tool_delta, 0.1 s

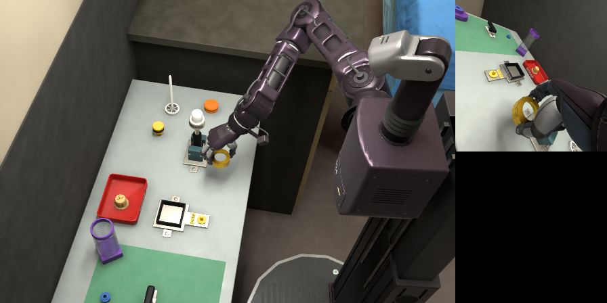R 28 1184 822, 0 100 0, -96 0 -29, 45, tips 13 9 105, 21 68 105, 4 67 105, -8 34 50, -18 33 45. Base. Camera 1294, 3 81 58, 100 -4 0

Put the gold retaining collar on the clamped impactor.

R493502442500500484485t503543485i498477494m500478492r500500499l500500499 B500500500
